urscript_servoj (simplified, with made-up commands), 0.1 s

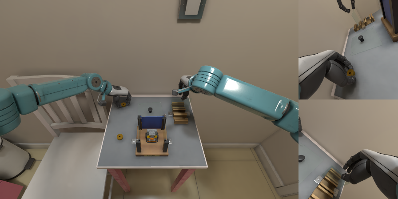R joints 70 36 -70 103 30 -77 64, 586 -152 116, 8 0 -100, 100 -1 8, 13, tips 15 33 125, 24 61 125, 6 61 125. L joints 82 28 -98 62 103 -35 -32, 618 134 15, 0 0 -100, -58 82 0, 20, tips 15 -28 124, 24 -62 125, 6 -63 125. Torso joints 264. Base. Head 0 48. Camera 164 0 555, 67 0 -74, 0 -100 0
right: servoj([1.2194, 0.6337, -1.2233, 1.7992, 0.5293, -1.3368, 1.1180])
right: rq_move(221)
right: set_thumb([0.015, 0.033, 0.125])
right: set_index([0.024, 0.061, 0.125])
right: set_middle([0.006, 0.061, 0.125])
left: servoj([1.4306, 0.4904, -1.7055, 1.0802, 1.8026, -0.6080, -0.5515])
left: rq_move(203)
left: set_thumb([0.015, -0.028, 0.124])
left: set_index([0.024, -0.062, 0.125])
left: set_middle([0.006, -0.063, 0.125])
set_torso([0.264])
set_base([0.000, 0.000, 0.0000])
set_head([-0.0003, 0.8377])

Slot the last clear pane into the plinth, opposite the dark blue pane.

right: set_thumb([0.015, 0.032, 0.125])
right: set_index([0.023, 0.061, 0.125])
left: rq_move(242)
left: set_thumb([0.016, -0.036, 0.122])
left: set_index([0.023, -0.057, 0.124])
left: set_middle([0.006, -0.059, 0.124])
set_head([0.0015, 0.8373])
